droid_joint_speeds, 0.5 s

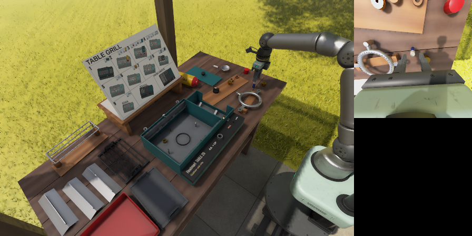R joints 27 24 11 85 -5 71 -16, 552 -177 73, 0 0 -100, 1 -100 0, 34. Torso joints 297. Base. Camera 259 778 775, 48 -46 -75, -74 -66 -7

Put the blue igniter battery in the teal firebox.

[-0.01, 0.04, -0.01, 0.08, -0.01, -0.12, 0.01, 0.69, 0.000, 0.000, 0.000, 0.000]
